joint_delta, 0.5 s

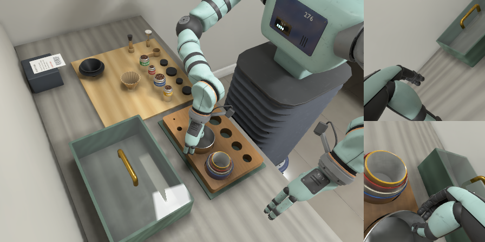R joints 71 13 -64 78 67 -86 71, 505 92 825, -15 -9 -99, 86 49 -17, 16, tips 13 25 105, 18 53 105, 3 53 105. L joints 46 101 -39 118 91 -63 61, 480 382 1000, 0 0 -100, -100 0 0, 81, tips 13 10 103, 18 -89 104, 3 -89 105. Torso joints 232. Base. Camera 815 417 1529, -37 -49 -79, -85 53 8

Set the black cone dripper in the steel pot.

R511554527563548453515501t500500500i500501500m500499500 L501499500500500498501500 B500500500
